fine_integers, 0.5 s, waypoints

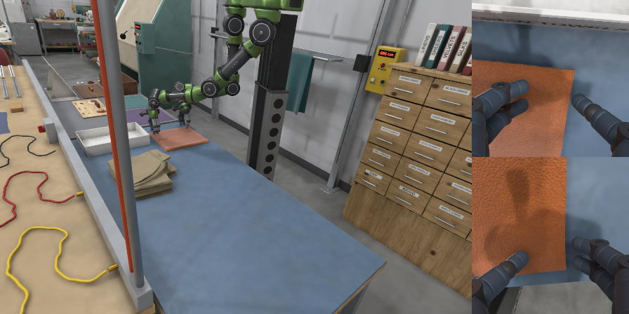R 383 -196 29, 0 1 -100, 31 -95 -1, 46, tips 0 -32 145, 12 31 147, -12 31 146. L 587 -129 30, -1 4 -100, 31 -95 -4, 46, tips 0 32 146, 12 -31 147, -12 -31 147. Base. Camera 677 1522 737, -33 -82 -47, -94 33 8
38294,-19630,2947,-30942,-4860,-62,4593,0,-3217,14527,1151,3083,14660,-1151,3088,14623,58700,-12914,3040,-30658,-4794,82,4619,0,3218,14553,1151,-3109,14653,-1152,-3112,14667,0,0,0

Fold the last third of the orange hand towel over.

38341,-19516,1483,-30934,-4849,-54,4575,0,-3225,14522,1152,3094,14653,-1151,3099,14617,58683,-12887,1528,-30626,-4815,87,4600,0,3225,14548,1151,-3121,14647,-1151,-3124,14661,3,6,2
